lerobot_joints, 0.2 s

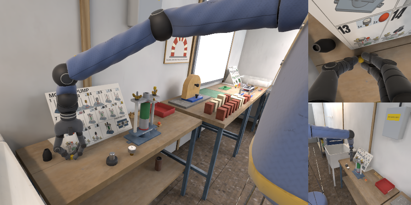R joints 84 0 -121 68 -58 6 -91, 821 115 24, 0 1 -100, -31 -95 -1, 7, tips 0 -15 177, 15 14 178, -15 14 178. Torso joints 809. Base. Camera 149 402 528, 59 -74 -33, -76 -65 9
{"j1.pos": 84.5, "j2.pos": 0.4, "j3.pos": -121.3, "j4.pos": 67.8, "j5.pos": -58.3, "j6.pos": 5.8, "j7.pos": -91.1, "grip.pos": 4, "thumb_x.pos": 0.0, "thumb_y.pos": -15.0, "thumb_z.pos": 176.9, "index_x.pos": 15.2, "index_y.pos": 14.0, "index_z.pos": 178.2, "middle_x.pos": -15.2, "middle_y.pos": 14.1, "middle_z.pos": 178.3, "t1.pos": 809.2, "forward.pos": 0.0, "left.pos": 0.0, "turn_left.pos": 0.0}

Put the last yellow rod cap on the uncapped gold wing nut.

{"j1.pos": 84.5, "j2.pos": 0.4, "j3.pos": -121.3, "j4.pos": 67.8, "j5.pos": -58.3, "j6.pos": 5.8, "j7.pos": -91.1, "grip.pos": 0, "thumb_x.pos": 0.0, "thumb_y.pos": -13.7, "thumb_z.pos": 176.4, "index_x.pos": 15.2, "index_y.pos": 12.6, "index_z.pos": 177.7, "middle_x.pos": -15.2, "middle_y.pos": 11.1, "middle_z.pos": 177.8, "t1.pos": 809.2, "forward.pos": 0.0, "left.pos": 0.0, "turn_left.pos": 0.0}
